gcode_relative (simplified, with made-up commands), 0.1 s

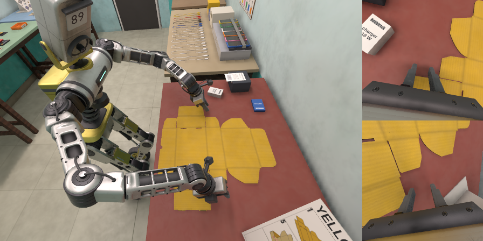R 599 -401 48, 47 1 -88, 88 2 47, 40. L 572 80 31, 47 1 -88, 1 -100 0, 30. Base. Camera 504 -599 731, -8 64 -77, 100 4 -7

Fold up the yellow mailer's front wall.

T1 G91 G1 X0.5 Y0.2 Z-0.4
